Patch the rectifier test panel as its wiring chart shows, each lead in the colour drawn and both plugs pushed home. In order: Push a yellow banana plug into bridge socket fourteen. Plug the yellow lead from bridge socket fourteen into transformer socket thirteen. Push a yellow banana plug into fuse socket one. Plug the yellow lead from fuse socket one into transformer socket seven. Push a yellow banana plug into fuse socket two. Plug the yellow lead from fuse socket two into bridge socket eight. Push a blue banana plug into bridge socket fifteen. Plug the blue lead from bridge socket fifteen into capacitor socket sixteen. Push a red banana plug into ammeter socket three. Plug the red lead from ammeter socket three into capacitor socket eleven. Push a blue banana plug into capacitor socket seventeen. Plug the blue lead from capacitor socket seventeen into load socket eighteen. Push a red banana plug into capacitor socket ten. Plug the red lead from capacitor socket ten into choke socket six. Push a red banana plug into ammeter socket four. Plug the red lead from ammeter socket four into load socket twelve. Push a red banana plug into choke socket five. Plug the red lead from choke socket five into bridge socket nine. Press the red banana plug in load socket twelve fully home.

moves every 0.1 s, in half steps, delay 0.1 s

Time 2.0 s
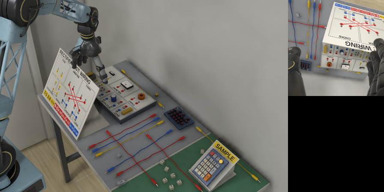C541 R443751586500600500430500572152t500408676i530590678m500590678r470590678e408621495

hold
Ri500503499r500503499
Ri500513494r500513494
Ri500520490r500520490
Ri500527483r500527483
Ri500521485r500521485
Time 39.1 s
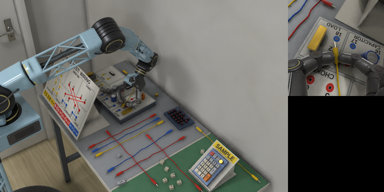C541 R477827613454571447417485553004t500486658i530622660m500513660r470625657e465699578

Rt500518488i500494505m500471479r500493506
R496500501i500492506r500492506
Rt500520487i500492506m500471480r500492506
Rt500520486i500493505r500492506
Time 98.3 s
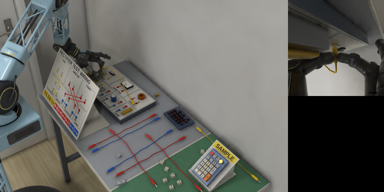C541 R443822680570571502512486598003t500485658i530594677m500511662r470594677e406672623

R500506500504494539500t500514491m500475482
R504506499504496539500t500516490m500472479
R505508497504496537500t500518488m500470476
R503510499505496535500t500520487m500468474
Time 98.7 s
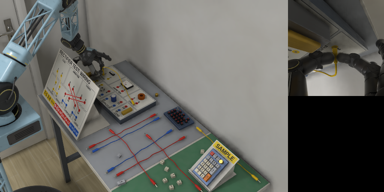C541 R443823680550586505512487598003t500485658i530595676m500511662r470594677e417667613

R503512499504496525500
R503518499503498516500
R501520498
R501522498
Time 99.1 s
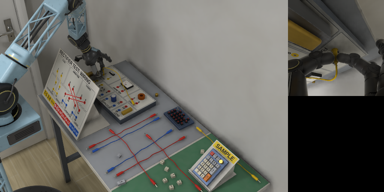C541 R443824680540591508512486598003t500485658i530595676m500511662r470594677e423667608

hold
hold
hold
hold
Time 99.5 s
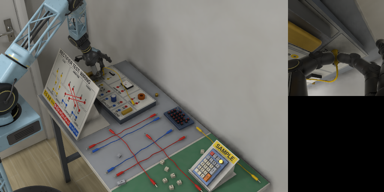C541 R443825680539592508512486598003t500485657i530595676m500512662r470594677e423668608

hold
R503512499t500510494m500481489
R503508499t500501500m500499500
R503506499t500499500m500501500
R503504499m500499500
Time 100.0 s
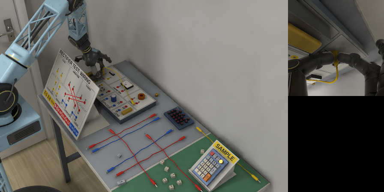C541 R443826680539592508512486598003t500485658i530595676m500512662r470594677e424668608

R503500499m500501500
R501494498
R489486494t500496500m500504500e500490494
R477476494t500493500i500511494m500509499r500511494
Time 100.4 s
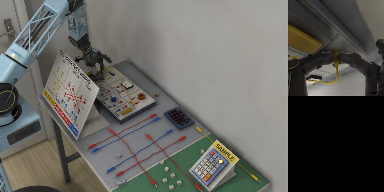C541 R443826680539592508512486598006t500484658i530595676m500513662r470594677e424667608

R466462493t500493500i500520489m500509498r500517491
R466452495i500520488m500505498r500517490
R466438493t500499500i500517488m500501499r500516489
R470432494i500511491m500499500r500514489
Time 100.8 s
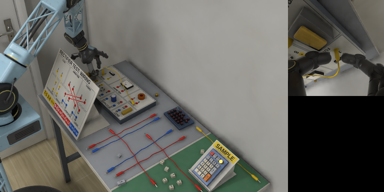C541 R436818679539592508512486598020t500478657i530614665m500521660r470611668e420660605

R480452496i500508494r500511492
R492482499r500507495
R500500500i500502499
hold
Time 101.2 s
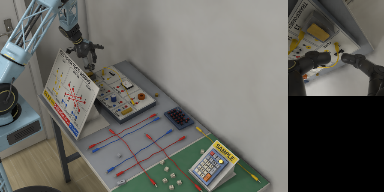C541 R433810678539592508512486598019t500478657i530625657m500520660r470625657e417655602

Rr500501499
Ri500501499
hold
R503502499e508504496
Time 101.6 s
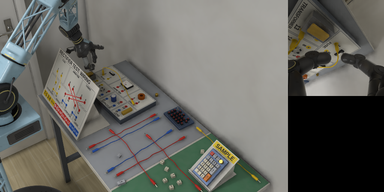C541 R433810678539592508512486598019t500478657i530623658m500520660r470623658e417655602

hold
hold
hold
hold
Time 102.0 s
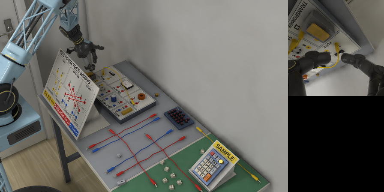C541 R433810678539592508512486598019t500478657i530623658m500520660r470623658e418656602

R512460489500504500500
R523424476498510499500
R537412460497518501500
R545434448496524501500e505460447
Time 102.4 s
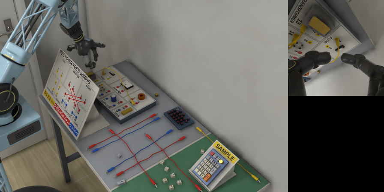C541 R436800675540592506516486598019t500478657i530623658m500520660r470623658e417648595

R559456438494532500500e511474455
R566468429494536498500e512482464
R570474424492540497500e510486470
R573478421493540496500e511488472
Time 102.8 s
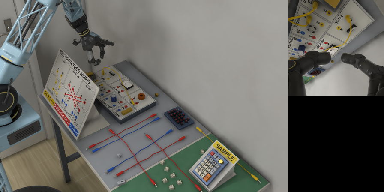C541 R448792662540591495537489592019t500478657i530623658m500520660r470623658e419643586

R575484420494540494500e510492476
R574492419494538492500e513496481
R574504419494536492500e516504489
R575516420492534491500e521510494
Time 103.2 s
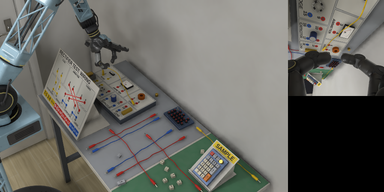C541 R462789646540589481560490579019t500478657i530623658m500520660r470623658e422642582

R575524420493532489500e523518499
R570532422494532487500
R563548431496530488500
R556564439496530488500
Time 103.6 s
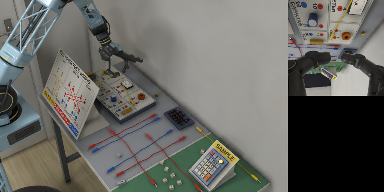C541 R477794629540586468576488564019t500478657i530623658m500520660r470623658e427647582

R549578449496528488500
R539586458494526485500e538568542
R527584471496520488500
R517578480497512491500
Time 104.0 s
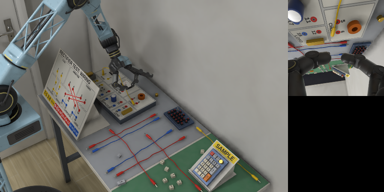C541 R486810619540581457586483548019t500478657i530623658m500520660r470623658e435660590

R510566491499506496500
R504556495
R500536500
hold
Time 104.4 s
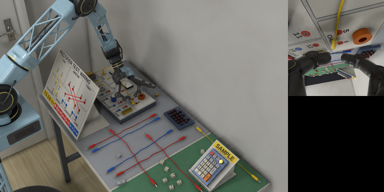C541 R488822617540579454588481544019t500478657i530623658m500520660r470623658e437668595

hold
hold
hold
hold
